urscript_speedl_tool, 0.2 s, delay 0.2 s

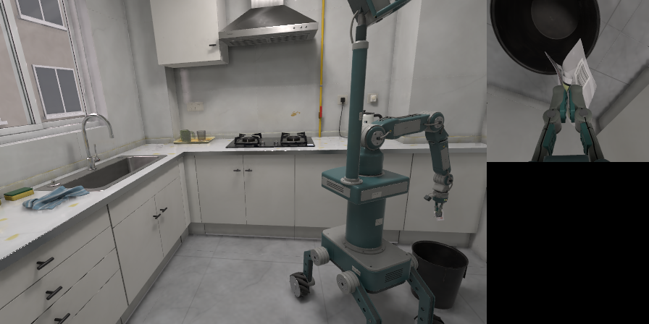R 1069 711 1321, 0 100 0, -32 0 95, 2. Base. Camera 1236, -1 26 96, 100 5 0

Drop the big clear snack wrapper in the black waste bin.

speedl(in_tool([0.004, -0.080, 0.228, 0.01, -0.01, 0.16]), a=5)
rq_move(238)
set_base([0.000, 0.000, 0.00])
